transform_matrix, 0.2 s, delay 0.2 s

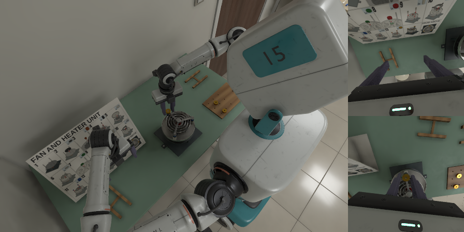R 462 28 973, 0 0 -100, -31 -95 0, 34. L 391 363 999, 0 0 -100, 0 -100 0, 124. Camera 59 388 1809, 37 -37 -85, -71 -71 0
right matrix: 0.950 -0.313 -0.003 0.462 -0.313 -0.950 0.000 0.028 -0.003 0.001 -1.000 0.973; gripper: 0.034
left matrix: 1.000 0.005 0.001 0.391 0.005 -1.000 -0.001 0.363 0.001 0.001 -1.000 0.999; gripper: 0.124

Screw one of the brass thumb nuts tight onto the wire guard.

right matrix: 0.836 0.549 -0.002 0.462 0.549 -0.836 -0.003 0.028 -0.003 0.002 -1.000 0.973
left matrix: 1.000 0.005 0.001 0.391 0.005 -1.000 -0.002 0.363 0.001 0.002 -1.000 0.999
